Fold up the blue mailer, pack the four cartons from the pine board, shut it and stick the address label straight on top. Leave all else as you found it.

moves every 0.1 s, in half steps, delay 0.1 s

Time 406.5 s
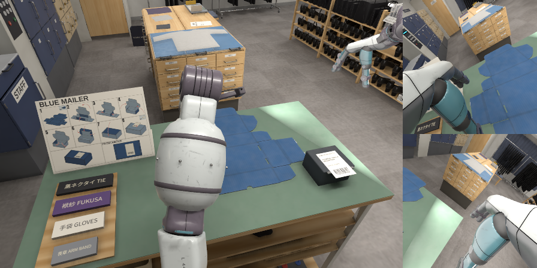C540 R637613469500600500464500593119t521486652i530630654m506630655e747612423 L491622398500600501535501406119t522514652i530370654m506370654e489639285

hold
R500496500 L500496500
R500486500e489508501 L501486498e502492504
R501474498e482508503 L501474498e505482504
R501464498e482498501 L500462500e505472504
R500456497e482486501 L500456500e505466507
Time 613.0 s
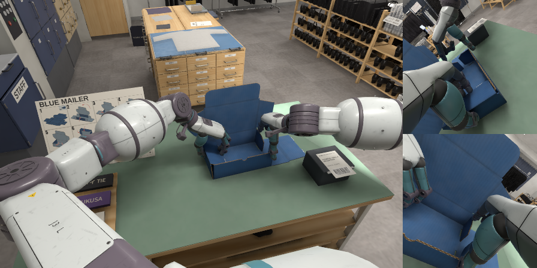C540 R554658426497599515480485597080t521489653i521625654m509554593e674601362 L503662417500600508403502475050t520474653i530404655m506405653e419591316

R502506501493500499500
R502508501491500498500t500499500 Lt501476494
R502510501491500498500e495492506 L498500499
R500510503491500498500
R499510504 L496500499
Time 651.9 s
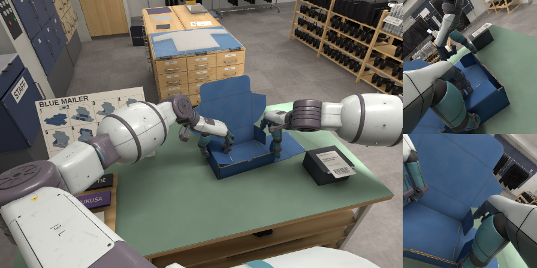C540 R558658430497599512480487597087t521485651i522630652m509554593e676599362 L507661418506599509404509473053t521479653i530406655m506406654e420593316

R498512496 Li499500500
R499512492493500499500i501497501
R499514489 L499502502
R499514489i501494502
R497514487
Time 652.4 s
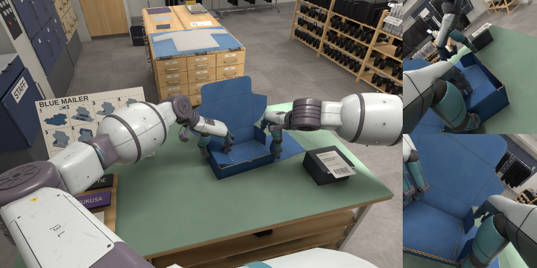C540 R558659428497599510481489598087t521486651i521632651m509554593e676599362 L507661418506599509404509473053t521479653i530406655m506406654e420593316

R499514489t500505502i502489504 Li500500499
Rt500502501i502492503
R499510502t500504501i502490503
R498508506t500501501i502494502
R498508506t500502500i501499500 Li500500501
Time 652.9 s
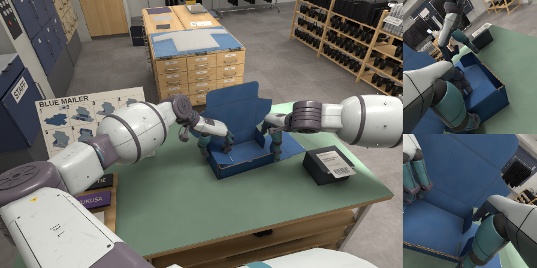C540 R557659427497599510480490598077t522490653i522620655m509554593e676600362 L507661418506599509404508473053t521479653i530406654m506406654e420593315

R499510504i500502499
R499510504t500503500 Lt501500500
R499510504497500497500t500505501i500502499m500500499
R498510506t500508502i500499500m500500497e495494506
R499510504t499508502i500499500m500499496
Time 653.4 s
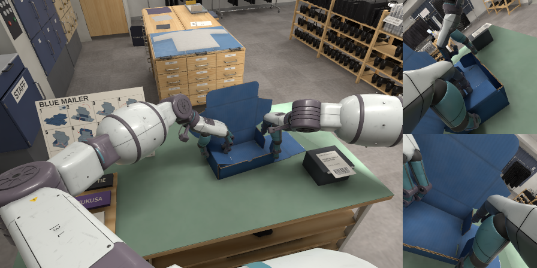C540 R557659428498599510480489597072t522494653i521617656m509554593e675600362 L507661418506599509404509473053t522479653i530405655m506406654e420593315

Ri500499500m500500496
Rm500500496
Rt500503500m500500496
Rm500500496 Li501501499
Rm500500496
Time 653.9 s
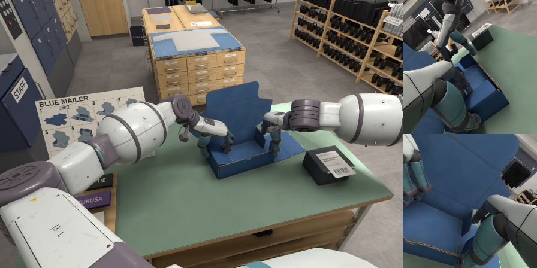C540 R557659428498599511480489597064t522500655i521614657m509554586e675599363 L507661418506599509404509473053t522479653i530405655m506406654e419593315

Rm500500496
Rm500500496 L502502501500498500500t500499500i500501500m500501500
Rt499500500i501502499m500501497 L504508498500492503500t500495499i499502500
Rm500501499 L505514497498486506500t500489499i499506500m500503500
Rt500499500i501503499m500501501 L503518497498490506500
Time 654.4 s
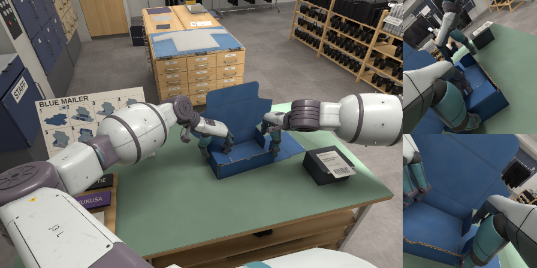C540 R557659428498599511480489597064t521500654i521614657m509555580e675599363 L507662417505599509405507470051t521478653i530407654m506407654e419593315

Ri500503499 L499520502498496506500t501488498i500506499m500503499
L498520506498500506500t502488498i500506499m500504499
Rt500501500i500502499 L498520506498500506500t502489498i500507499m500504499
Rt500502501i500501500m500500499 L498520506498500506500t501489499m500504500
L497522507498500506500t500488498i500506499m500503500
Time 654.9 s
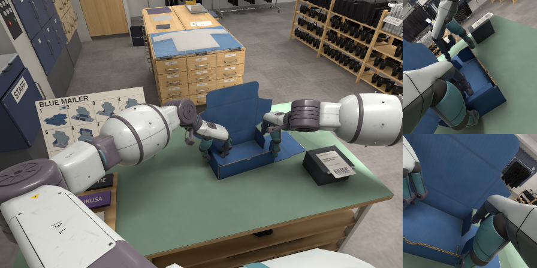C540 R557659428498599511480489597065t521499654i521615657m509555581e675599363 L506666417499600507406501466036t522470652i530415653m506412653e420592316

Rt500502500m500500498 L495520506498500506500t500487498i500505499m500504500e505496509
Ri501498500 L493520505t500488497i500506499m500504499e503498505
L495514503t500488497i500506499m500504499e502500501
L497510503t500488497i500507499m500504499
Ri501498500 Li500507499
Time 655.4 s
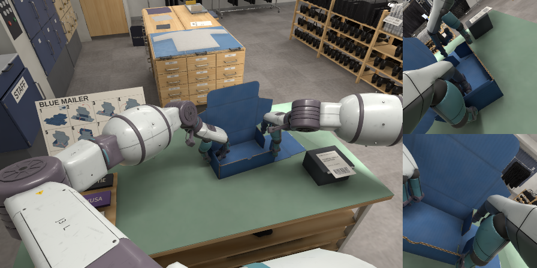C540 R557659428498599511480489597065t521501654i521618656m509555579e675599363 L505668418496600506406498466023t522462651i530420653m506418652e421592318

Rt500498500i501499500m500500501 Lt500488497i500508498m500503500
Rt500496500i501500500m500500503 Lt500486497i500509498m500503500
Ri501501500m500499505 Lt500490498i500506499m500502500
Rt500495499i501504499m500500508 Lt499494499i500503499m500500501
Rt500496499m500500508 Lt499498500i500501500m500499501
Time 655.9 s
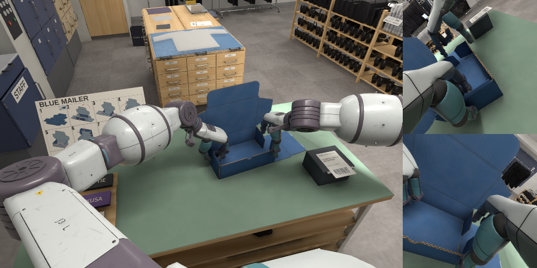C540 R557659428498599511480489597069t521497654i521620655m509555583e675599363 L505668418496600506406498466020t522461651i530421653m506421653e421592318

Ri501503499m500500507 L499510504t499497500i499503499
Ri501502500m500500505 L496514505501500496500t500488497i499508498m500503499
L492518507503500493500t501479493i499513496m500506497
L491522505503500490500t502478493m500505498
Ri500498501 L491522505504502488500t502479493i500514496m500506498
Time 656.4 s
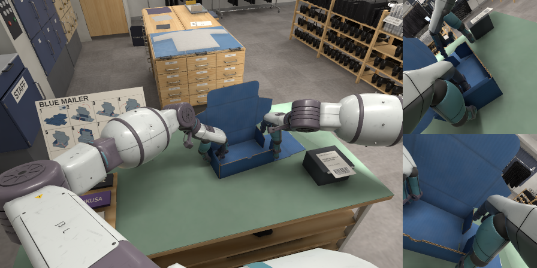C540 R557659428498599510480490598076t521494653i521625654m509555592e675599363 L504670418499600507406502466016t521458651i529422653m506422652e420593317

L489520504504502488500i500514496
Ri501497501 L491518505503500490500t502484495m501506498
Ri501500500 L492516507i500515495m501506498
Ri501500500 L495516506501500496500i499515495m500507498
Ri500498500 L495512503505500484500
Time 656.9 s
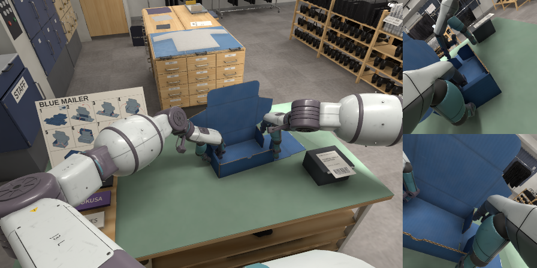C540 R557659428498599510480490598076t521494653i521625654m509555593e675599363 L503670419507599510406510467009t522453649i530424653m506423652e419598313

Ri500496501 L494510501509500473500
Ri500494501 L493510499506500479500t502485496i500515495m501507497
Ri501494501 L496510502
Ri501494501 L502510504498500509500t503487497i500517494m501509496
Ri501494502 L506512505492500522500e506464531
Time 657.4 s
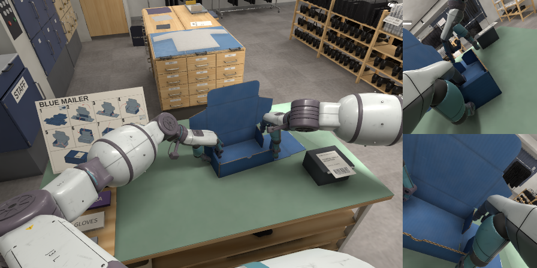C540 R557659428498599510480490598075t521494653i521624654m509555593e675599363 L502671419520597514408523467007t521451649i530424653m506423653e418604307

L506514505489500527500e513456541
Ri501493502 L506518505490500525500e515466538
L502528504495500516500e514486524
L499536502
L499534502t503479492i500511496m500504499
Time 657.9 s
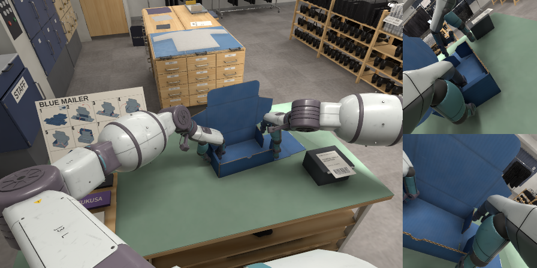C540 R557659428498599510480490597075t521494653i522623655m509555593e675599363 L503671419501600508406504466004t521453651i530430651m506429651e420595315

Ri500494501 L499530502
hold
L499526502
hold
hold
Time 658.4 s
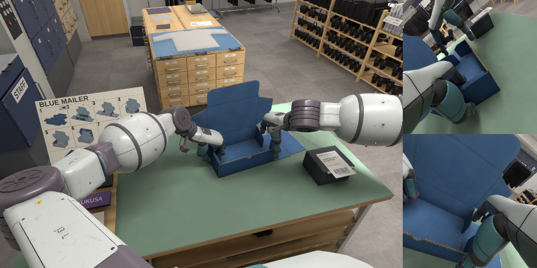C540 R557659428498599510480489597074t521494653i521621655m509555593e675599363 L503672419501600509406504466004t522452650i530429652m506428651e420596315

Ri500496501
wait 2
L500514503t502486496i499508498m500502500
Ri501497501 L502502501t501496499i500502500m500501500
L500500500497500503500t500501500i500500499m500500499
L498502499i500500499m500500499
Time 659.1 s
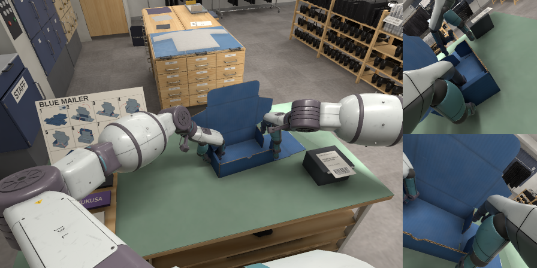C540 R557659428498599510480489597074t521494653i521620655m509555593e675599363 L503672419501600508406504466005t521453651i530428652m506428652e420595315

Ri501499500 L497502497497500503500t500500499i500500499m500499499
L495500496497500503500t500500499i500499500m500499500
Ri501500500 L495500496t500503500i500498500m500497500
L497502495499500504500t500504500i500498500
L503510493496500515500t500509502i500493501m500493501
